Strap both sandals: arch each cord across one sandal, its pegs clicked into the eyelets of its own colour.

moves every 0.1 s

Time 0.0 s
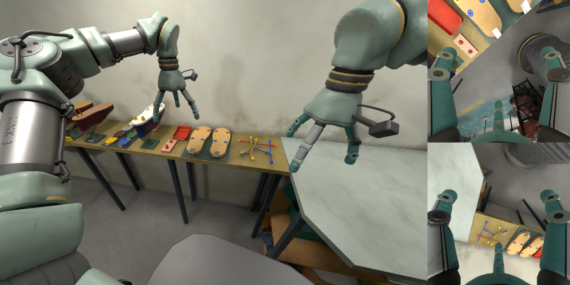C537 R561556318500600500406500534142t500418647i571541647m429541647e613517274 L467557376500600500594500467142t500582647i571459647m429459647e421512324 E520536

R500499498 L500499498
E490506
E466521
L501498499 E439538
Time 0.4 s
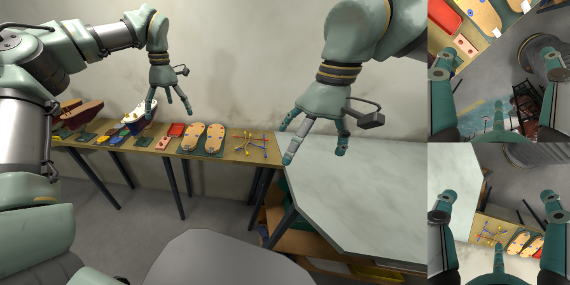C539 R555555322500600500404500527142t500418647i571541647m429541647e609516282 L456557373500600500596500474142t500582647i571459647m429459647e414512318 E516539

R501499499 E424547
E432542
hold
hold
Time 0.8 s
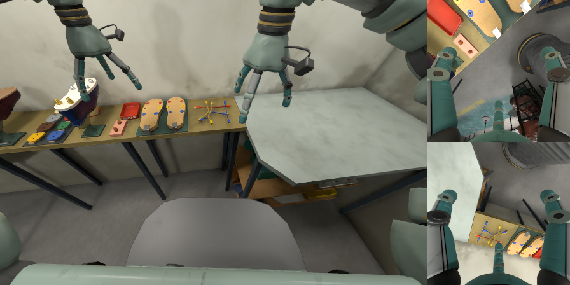C548 R529552335500600500400500501142t500418647i571541647m429541647e591513310 L421553358500600500600500499142t500582647i571459647m429459647e394508294 E501548

hold
hold
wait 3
R501498499 L501497498
R501493499e499495501 L501493498e502495503
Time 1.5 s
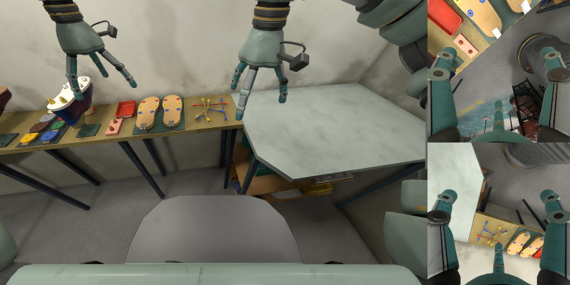C549 R527552335500600500400500500142t500418647i571541647m429541647e590513311 L419553357500600500600500501142t500582647i571459647m429459647e393508292 E500549

R501486498e499488501 L501486498e502488503
R500477498e499480501 L501477499e503480503
R500471498e498474500 L501471499e504475503
R501469499e498472500 L501468499e505473503
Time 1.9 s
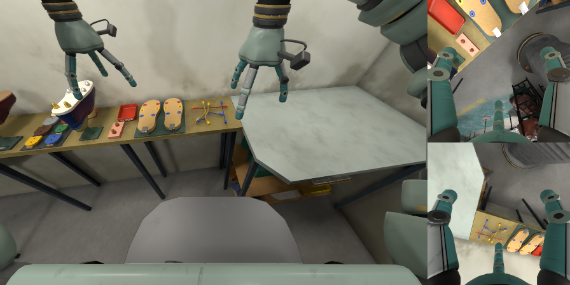C549 R527551335500600500400500500142t500418647i571541647m429541647e590512310 L419552357500600500600500501142t500582647i571459647m429459647e394508292 E500549

R501470499e498473500 L501470498e504474503
R501474499e499476501 L501473498e503476503
R501476499e499477501 L501476499e502477503
R501476499e499477501 L501476499e502477503
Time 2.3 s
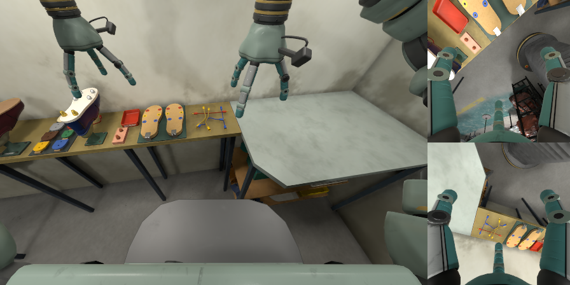C549 R527550335500600500400500500142t500418647i571541647m429541647e590511310 L419551357500600500600500501142t500582647i571459647m429459647e394507292 E500549

R501476499e499477501 L501476499e502477503
R501475498e499477501 L501474498e502477503
R501475498e499478501 L500475498e502477503
R501479498e500481502 L501479498e501480503
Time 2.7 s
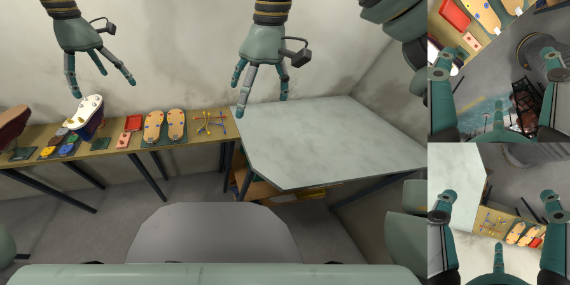C549 R527550335500600500400500500142t500418647i571541647m429541647e590511310 L419551357500600500600500501142t500582647i571459647m429459647e394507292 E500549

R501487499e500487503 L501487498e500486504
L501494499
hold
hold
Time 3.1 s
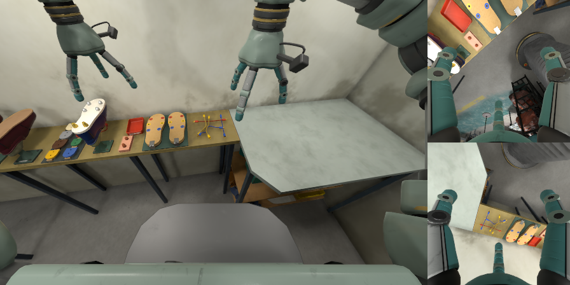C549 R527552335500600500400500500142t500418647i571541647m429541647e591513311 L419554357500600500600500501142t500582647i571459647m429459647e393508292 E500549

hold
hold
hold
hold
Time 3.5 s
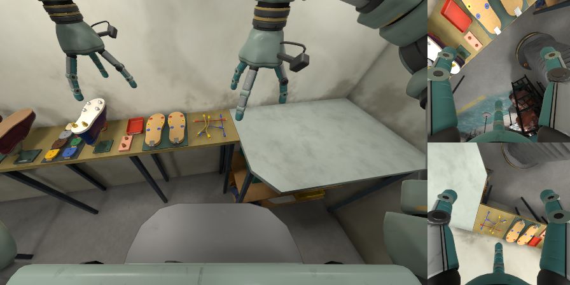C549 R528552335500600500400500500142t500418647i571541647m429541647e591513311 L419553357500600500600500501142t500582647i571459647m429459647e393508292 E500549

hold
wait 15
R502501498500500501500t500501500i499500500m501500500 L502500498500500499500t500499500i499501500m501501500
R506510496498497504500t500509500i492496500m508496500 L506508498501500493500t500491500i492505500m508505500
R512519493495494508500t500512500i490494500m510494500 L512516497501500485500t500488500i490506500m510506500
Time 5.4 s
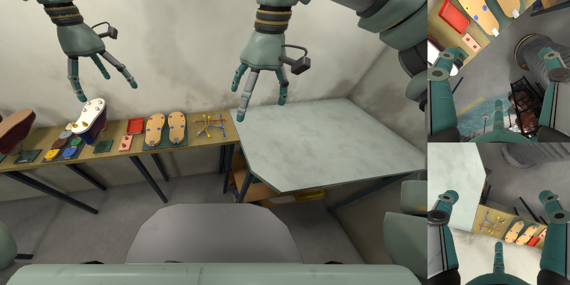C549 R528554334497600498400497498138t500423647i566539647m434539647e592514311 L420555357505600501600495500138t500577647i566462647m434462647e392509292 E500549

R516522490495492512500t500511500i491494500m509494500 L517518496502500480500t500489500i490506500m510506500
R517518488496492515500t500508499i491495499m509495499 L520514496502500478500t500492500i491505500m509505500
R517512487498492516500t500506500i491495500m509495500 L523508495503500477500t500494500i490505500m510505500
R517506485499492517500t500505500i491495500m509495500 L526504495503500477500t500495500i490505500m510505500
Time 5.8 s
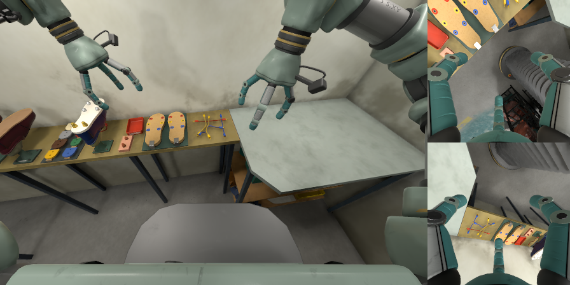C549 R534561330480598492403479488112t500434647i555532647m445532647e604527309 L428560356532595503595468500112t500566647i555468647m445468647e384520290 E500549

R517499484501492518500t500506500i490494500m510494500 L527499495504499477500t500495500i490505500m510505500
R517495484502492520500t500507500i490494500m510494500 L528496496504498478500t500493500i490506500m510506500
R518490486503493521500t500508500i490494500m510494500 L527492497504498478500t500492500i490506500m510506500
R519487486504494521500t500508500i490494499m510494499 L526489498504497478500t500492499i490506499m510506499
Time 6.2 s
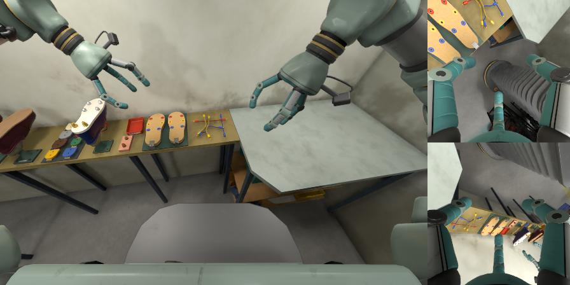C549 R539559325456590492413456478090t500442647i544525647m456525647e618537302 L439559355557582509582443499089t500558647i543475647m457475647e378530288 E500549

R520484488505495521500t500508500i490494495m510494495 L525486499504497478500t500492500i490506495m510506495
R520481489506497521500t500508500i490494492m510494492 L524484499504496478500t500492500i490506491m510506491
R520479490506498521500t500508500i489493487m511493487 L522482500504496479500t500491500i489507487m511507487
R520477491506499522500t500511496i490494490m510494490 L519481501504495479500t500489497i490506490m510506490
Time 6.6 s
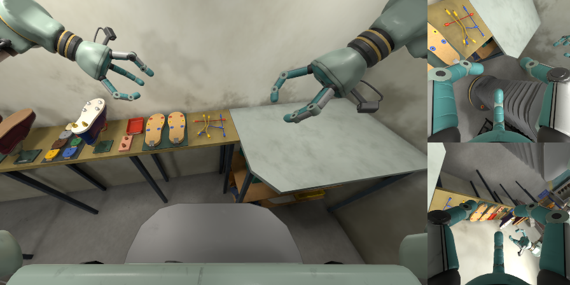C549 R546552322434575496429436471062t500452647i530517637m470517637e630546291 L448552356576563516564423500061t500548647i530483636m470483636e375537286 E500549

R521476493507500522500t500512492i490495493m510495493 L517479502503495480500t500488492i490506494m510506494
R522476495507501522500t500512490i491495498m509495498 L515479503503494480500t500488489i492505498m508505498
R522475497506502521500t500512489i495497499m505497499 L513478504503493480500t500488489i495503499m505503499
R522475499506503521500t500510493i496498500m504498500 L511479505503492480500t500490493i497502500m503502500
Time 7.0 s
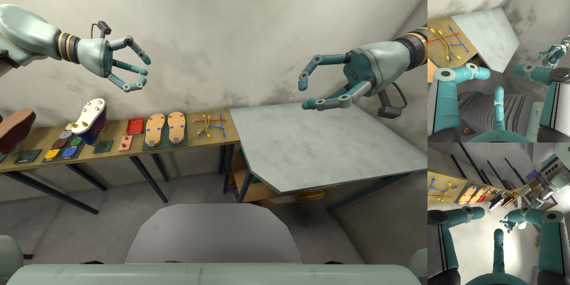C549 R553542321416555502448422466038t500468635i521512633m479512633e638552278 L454544358588541525542409501038t500532635i521488633m479488633e372543284 E500549

R523474502506505521500t500508496 L508478506502492480500t500492496i498501500
R523474503506506521500t500506499 L505478507502492481500t500494499
R524474505505507521500t500505500 L502478508501491481500t500495500m501500500
R524475506505508521500t500495501i497498498m503498498 L500479508501490481500t500505501i496502498m504502498e496512495
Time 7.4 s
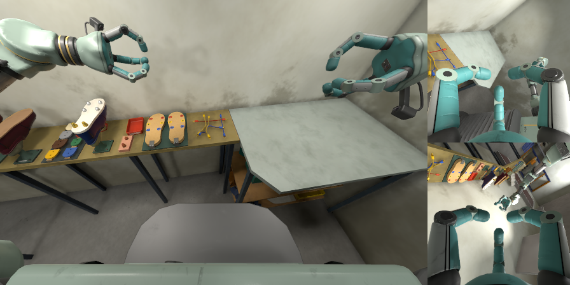C549 R561532323405530512468413463031t500475633i520512633m480512633e643555266 L456536361592519535519402502031t500525633i520489633m480488633e371548282 E500549

R524476509504509520500t500502500i500499500m500499500 L497479509501490481500t500498500i500499500m501500500e496511495
R524477511504509520500 L495480510500489481500i501500500
R524478513503510520500t500505499i501501501m499501501 L492481511499489482500t500495499i502499501
R524479514502511520500 L489482512499488482500
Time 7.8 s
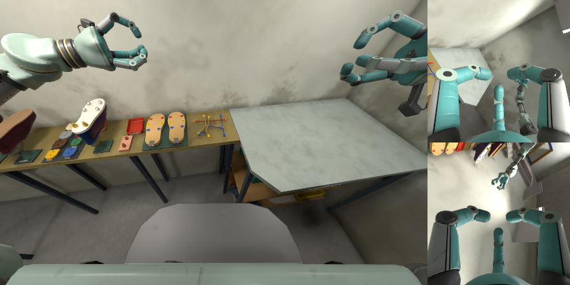C549 R570524328403505525486409462029t500477633i519511633m481511633e646556256 L453529366588498548496400503029t500523633i520489632m481489633e369552280 E500549

R524481517501512519500 L486482512498488482500m499500500
R524482518501513519500 L484484512497487482500
R523484520500513518500 L481486513497487482500
R523486521499514518500 L478487514496487483500
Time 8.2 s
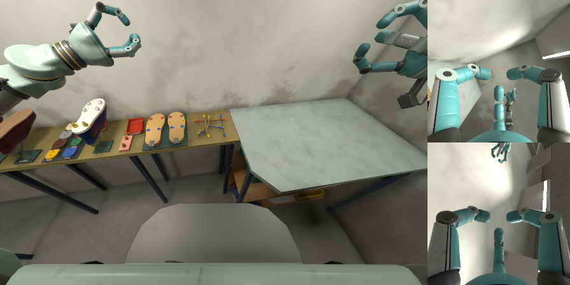C549 R579517336410482540502407463029t500477633i519512633m481512633e647555250 L447523372577481561473404504030t500523632i520489633m480489633e368556278 E500549

R522489523498514517500 L475490514495486483500
R520491525497515516500 L473492514494486483500
R518494526495515516500 L471495513493486484500
R517497527494515515500 L469497514492486485500
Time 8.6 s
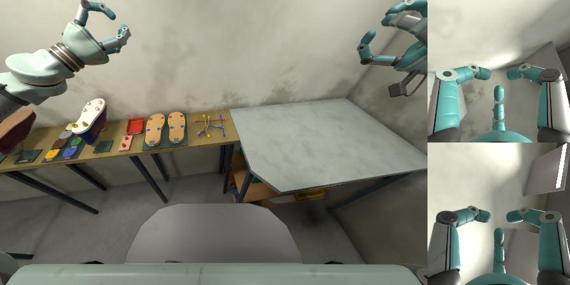C549 R587514347424468557514407466029t500477633i519512633m481512633e648555248 L436520378560472575452412505030t500523632i520489633m480489633e367557275 E500549

R515501527493515514500 L467499513491486485500
R513504527493515512500 L465502512490486485500
R510508527492514511500 L464505511489486486500
R508511527491514510500 L464508510488486487500
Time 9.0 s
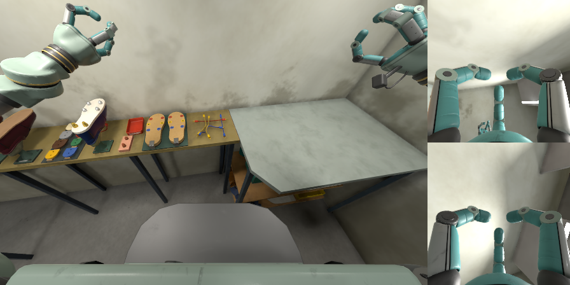C549 R593516358442464573523407472029t500477633i519512633m481512633e647559251 L423522383540473588436423506030t500523632i520489633m480489633e365553272 E500549

R505515526490514509500 L464512509486487488500
R502518525488513507500 L464515507485487489500
R498522523487512506500 L463517505484488489500
R495525521487512504500 L465520503484488490500
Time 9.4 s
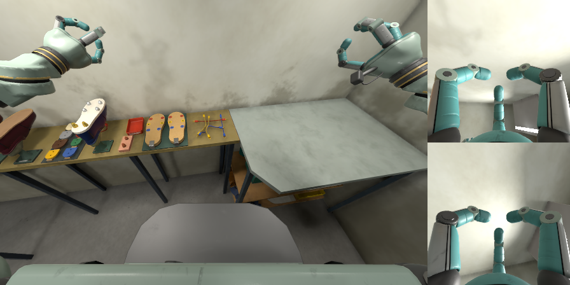C549 R593523368457471586527406482029t500477633i519512633m481512633e646561255 L409528386522486597424435508030t500523632i520489633m480489633e364547268 E500549

R491529518486511503500 L467523501483489490500
R488531516485509501500 L469525499482490491500
R485534513484508499500 L471527497481491492500
R481536510483506497500 L474529494480491492500
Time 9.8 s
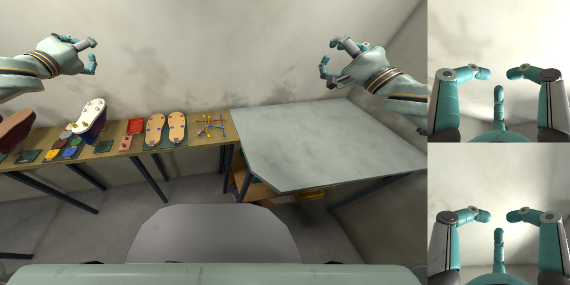C549 R589536375468488594527404497029t500477633i519512633m481512633e645561261 L398539386509507599416446512030t500523632i520489633m480489633e363544264 E500549

R478538507483505496500 L477531491480492493500
R476539504483503495500 L480532489480493493500
R473540500483502494500 L483532487479494493500
R471540497482501493500 L486532486479494494500
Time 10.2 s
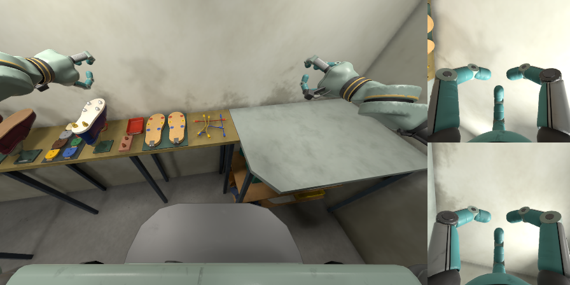C549 R580551376472510595521404517029t500477633i519512633m481512633e642562268 L390551382502531595411458516030t500523632i520489633m480489633e362542262 E500549

R469540494482499492500 L489532483478495494500
R467540491481497491500 L492533482478495494500
R466539488481496489500 L495532480478496494500
R466538485482495488500 L497531478479497495500
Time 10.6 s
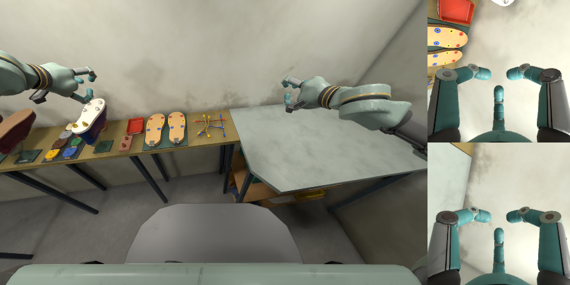C549 R568567373472536589508408539029t500477633i519512633m481512633e639562276 L387565376500556583407470521030t500523632i520489633m480489633e362541261 E500549

R466536483482494488500 L499529477479497495500
R467535481483492488500 L501527476479497495500
R467532479483491488500 L503526476479498495500
R469530477484490488500 L505524475480498495500
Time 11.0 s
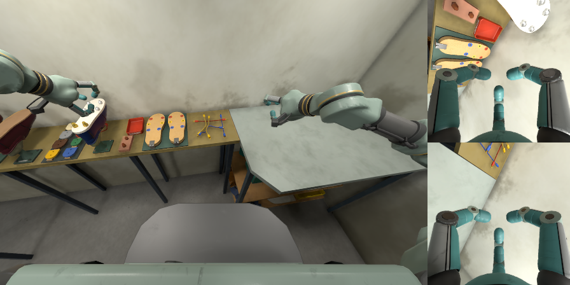C549 R556581366471558576489419558029t500477633i519512633m481512633e633562285 L387576367502576565405482524030t500523632i520489633m480489633e362540262 E500549

R470526476484490488500 L506522475481498495500
R472524475485489487500 L507519475481498496500
R474522474485488487500 L507517475482499496500
R477520473486487488500 L507515474482500496500
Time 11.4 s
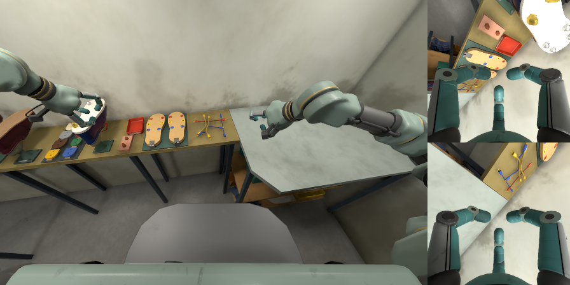C549 R545591356472576559468435569029t500477633i519512633m481512633e627559294 L390584357506588546403494525030t500523632i520489633m480489633e363539263 E500549

R479517473487487488500 L508513474483500495500e504492507
R481514472487486488500e482487520 L508510475483500495500
R484511472488485488500e483484518 L508508475484500496500
R487507471488485489500e484484516 L507505475484500496500
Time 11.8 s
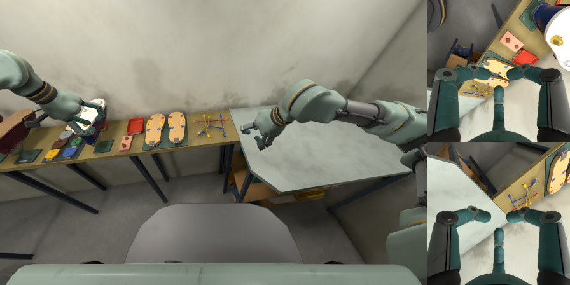C549 R539597346476588542447452570029t500477633i519512633m481512633e621555301 L393589347512596527403505525030t500523632i520489633m480489633e364537264 E500549

R491505470489484489500 L507502475484501496500
R495502470490483489500 L505499476485501496500
R500497471491482490500 L504495477485502496500
R505492471491482491500 L502492477486502496500
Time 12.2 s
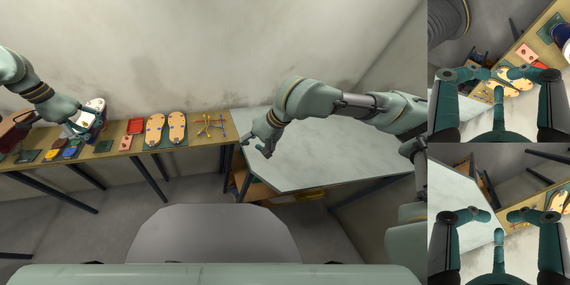C549 R537597335481595525427469561029t500477633i519512633m481512633e617549305 L394589338517598508404515525030t500523632i520489633m480489633e365534265 E500549

R511488472492482492500 L500488479487502496500
R514486474493483493500 L499486482489503496500
R512489482496488495500 L499488488492502497500
hold
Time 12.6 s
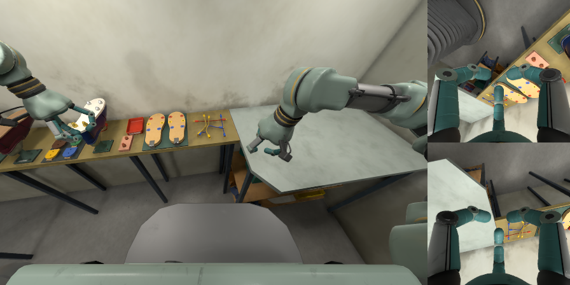C549 R541594326485598515414480548029t500477633i519512633m481512633e618543303 L394585333522597495406522525030t500523632i520489633m480489633e366532267 E500549

hold
L500499499
hold
hold
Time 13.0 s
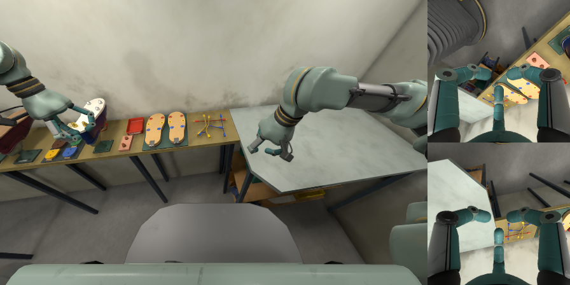C549 R541594326486598515414480547029t500477633i519512633m481512633e618543303 L394585332522597494406523525030t500523632i520489633m480489633e366532267 E500549

hold
R501498498 L502497498
L502497497
R502498498
hold
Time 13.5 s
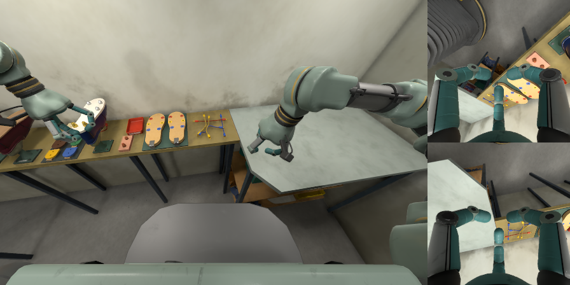C549 R542593326486598515414480547029t500477633i519512633m481512633e618543303 L394584332522597494406523525030t500523632i520489633m480489633e366532266 E500549

hold
hold
B501501501
B507505503
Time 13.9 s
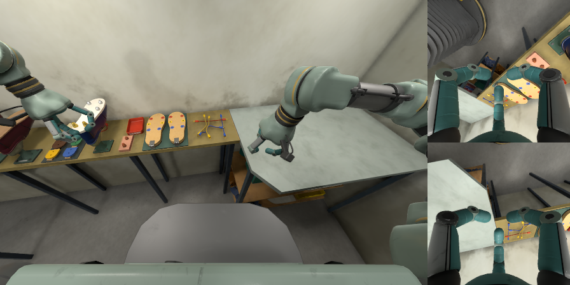C549 R542593326485598515414480547029t500477633i519512633m481512633e619543303 L394584332522597494406522525030t500523632i520489633m480489633e366532267 E500549

B516512506
B525519509
R496500504 B533526512
B540532515
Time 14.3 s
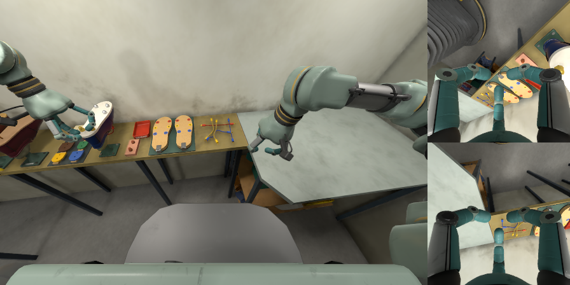C549 R541594327485598515414480547029t500477633i519512633m481512633e619543301 L393584333521598494406522525030t500523632i520489633m480489633e367532267 E500549

B545536518
B548538519
B550540520
B551541520
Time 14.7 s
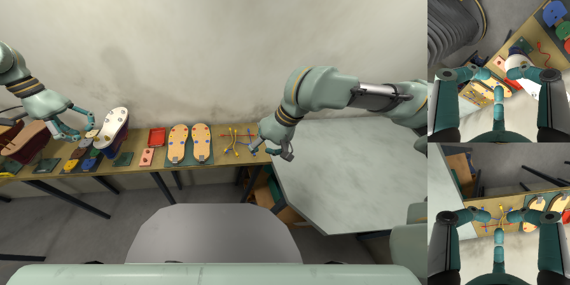C549 R542593326485598515414480547029t500477633i519512633m481512633e621543299 L394584332522597494406522525030t500523632i520489633m480489633e368532265 E500549

B550539519
B547536518
B542533517
B535528514
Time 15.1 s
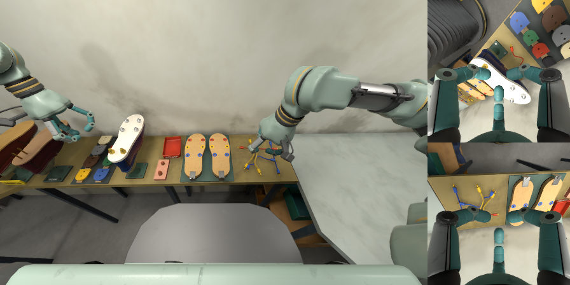C549 R542593325486598515414480547029t500477633i519512633m481512633e621543299 L394585331522597494406523525030t500523632i520489633m480489633e368532264 E500549

B528522511
B520515508
B511508504
hold
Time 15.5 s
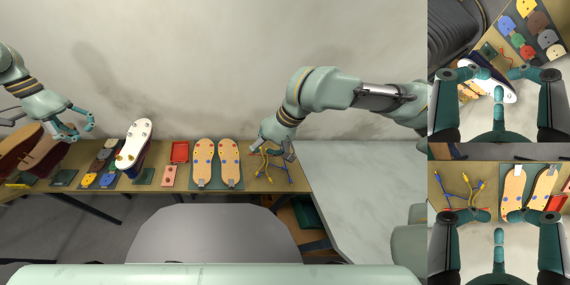C549 R543593325486598515414480547029t500477633i519512633m481512633e621542301 L395585331522597494406523525030t500523632i520489633m480489633e367532264 E500549

hold
hold
hold
hold
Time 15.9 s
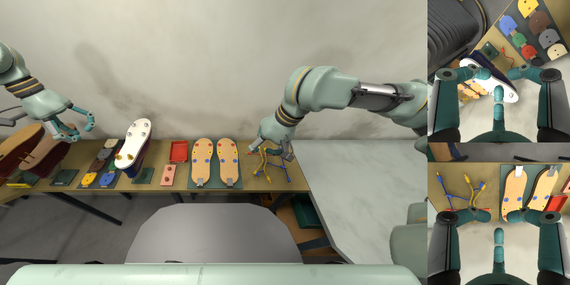C549 R541593326485598515414480547029t500477633i519512633m481512633e618543303 L394584332522597494406522525030t500523632i520489633m480489633e365532267 E500549

hold
hold
hold
hold
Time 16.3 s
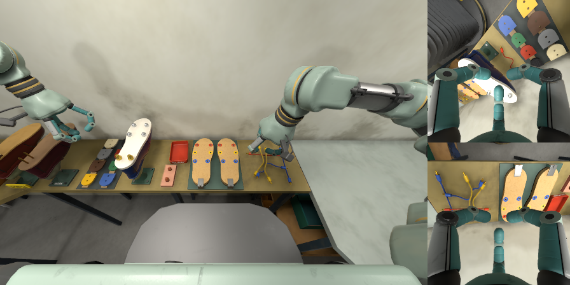C549 R542593326486598515414480547029t500477633i519512633m481512633e619543303 L394585332522597494406523525030t500523632i520489633m480489633e366532266 E500549

hold
hold
hold
R492497502502496499500 L501513500499500501500
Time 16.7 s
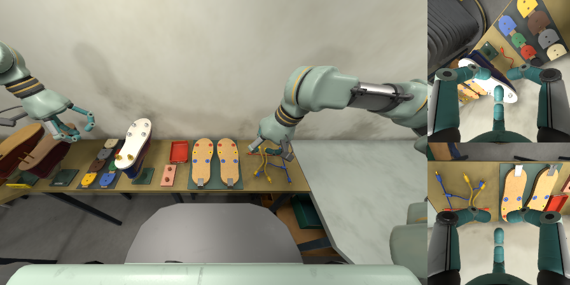C549 R542593326486598515414480547029t500477633i519512633m481512633e619543303 L394585332522597494406523525030t500523632i520489633m480489633e366532266 E500549

R484494505504492498500 L502528501498499503500
R475492508506487497500 L501543501497498503500
R471491510507484497500 L500549501498497502500
R470491509508482496500 L500550499498496501500
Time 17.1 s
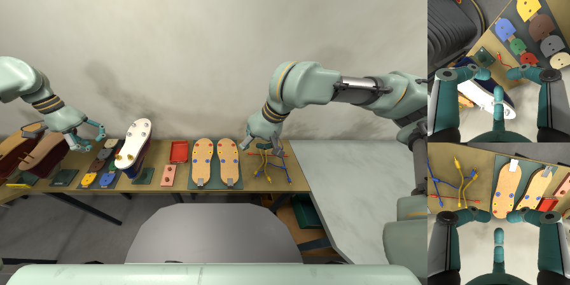C549 R532591330486597520407481531029t500477633i519512633m481512633e611541308 L394601333519598491405520522030t500523632i520489633m480489633e366536269 E500549

R472490509509481496500 L501547498499496500500
R474491508509481496500 L503543497500496500500
R475491508509481496500 L506540497501496500500e501513506
R475492508509481496500 L512539497503496500500e501511505
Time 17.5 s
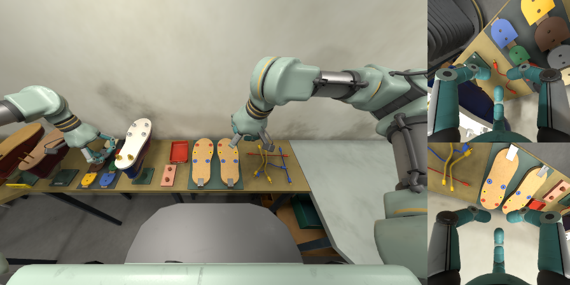C549 R522588333486595527401484505029t500477633i519512633m481512633e602540314 L395617332520598492404521516030t500523632i520489633m480489633e366543270 E500549

R476492508509481496500 L517539498504497500500
R476493507509481497500 L522539499505499500500
R477493507508481497500e478511511 L527538499505501500500
R481493506507484497500 L529534499506502501500
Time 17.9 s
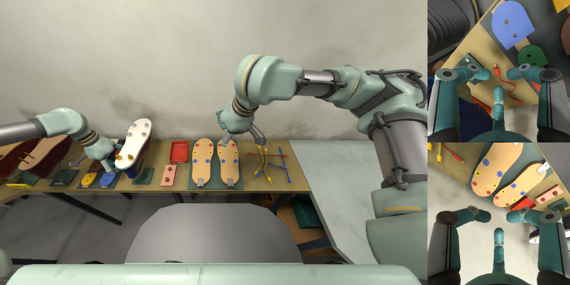C549 R513586337483593533403489480029t500477633i519512633m481512633e594541319 L403633332520598497403520517030t500523632i520489633m480489633e366548273 E500549

R485494505506487497500 L527527499506503502500
R492496502 L518516498
L509506498
hold
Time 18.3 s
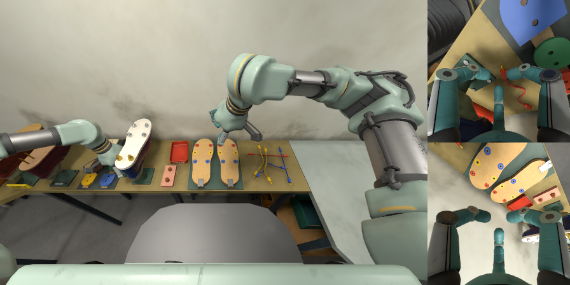C549 R510585338482592536405493471029t500477633i519512633m481512633e590543320 L409639332518598501404517520030t500523632i520489633m480489633e368550275 E500549

hold
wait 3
L501498500
L500498500
R501499499
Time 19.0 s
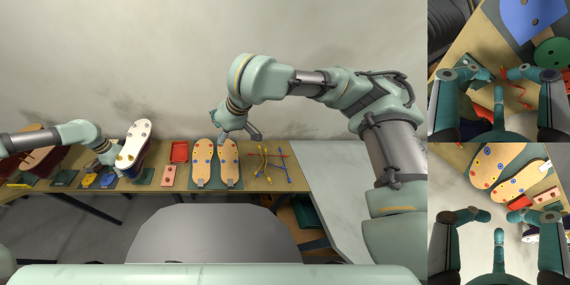C549 R510585338482592536405492471029t500477633i519512633m481512633e590543320 L409639333518598501404517520030t500523632i520489633m480489633e368550276 E500549

hold
hold
L501509498501500500500
L501518497502500501500
L501517497502501501500
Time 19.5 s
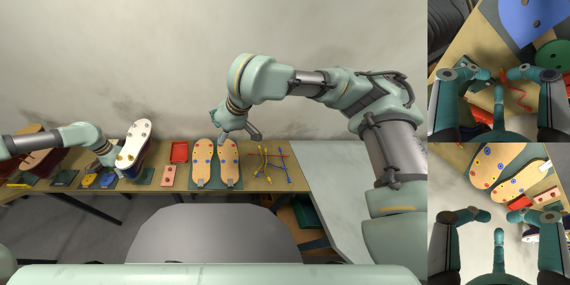C549 R510585338482592536405492471029t500477633i519512633m481512633e589543320 L408642332518598502403517520030t500523632i520489633m480489633e368552276 E500549

hold
hold
hold
L501501501500504500500t500498500i498501500m502501500
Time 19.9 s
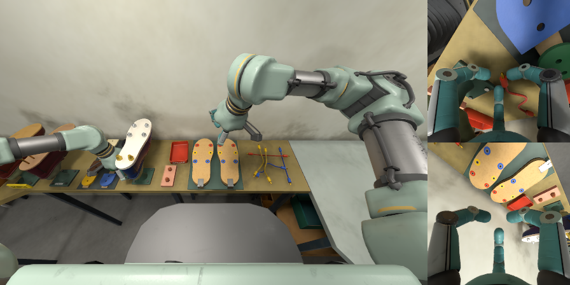C549 R510585338482592536405492471029t500477633i519512633m481512633e589543320 L409644332517598503404516521030t500523632i520489633m480489633e368553276 E500549

L501502503500509500500t500495500i496502500m504502500
L501504505500513500500m504502500
L501505505499513500500t500496501i496503500m504502500
L501505503499509500500t500497501i496503500m504503500
